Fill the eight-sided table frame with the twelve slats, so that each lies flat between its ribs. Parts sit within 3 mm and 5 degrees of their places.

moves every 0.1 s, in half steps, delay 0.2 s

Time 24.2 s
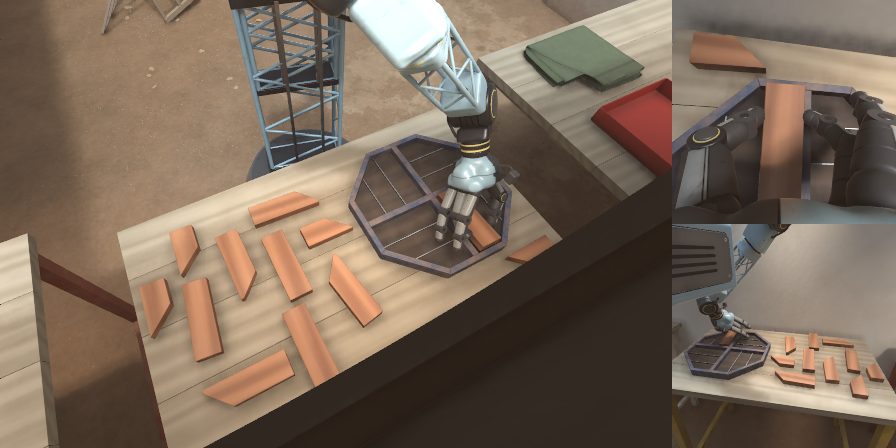C561 R590684349523579443412492454049t500463675i530594677m500535677r470594677e503544357

hold
R500502500
R500500500
hold
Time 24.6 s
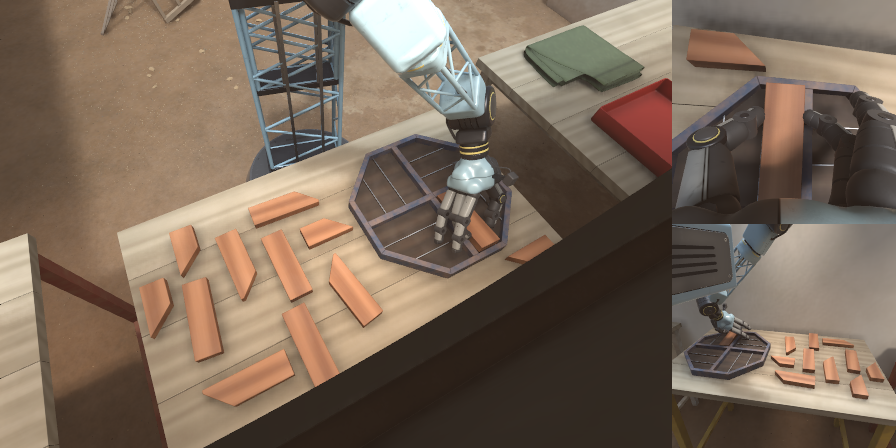C561 R590685349523579443412492454049t500463675i530594677m500535677r470594677e503545357

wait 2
Rt500514497m500479495
Rt500501500m500499500
Rt500499500m500501500
hold
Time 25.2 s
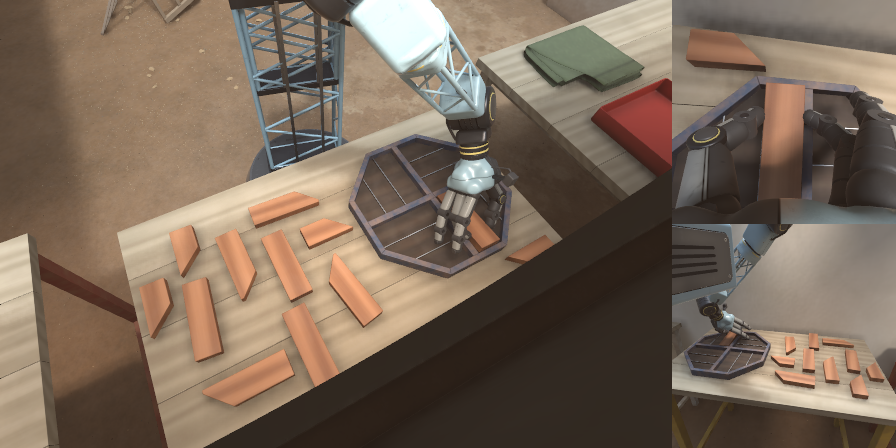C561 R590685349523579443412492454050t500462676i530594677m500536678r470594677e503545357

R500500500t500499500
Rt500499500m500500499
Rt500496500i500515492m500504500r500515492
Rt500496500i500522487r500522487
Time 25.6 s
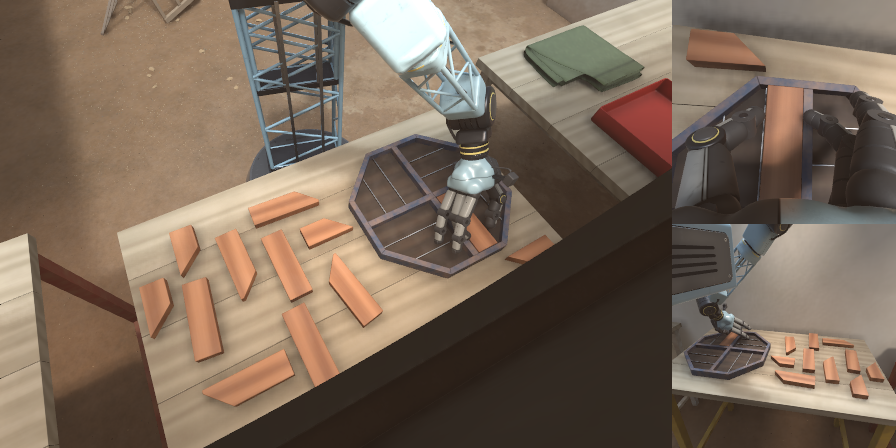C561 R590685349523579443412492454052t500461676i530594677m500537678r470594677e503545357

Ri500523486r500523486
Ri500516489r500516489
R496488498i500510492r500510492
R492464496500502500500i500506495r500506495
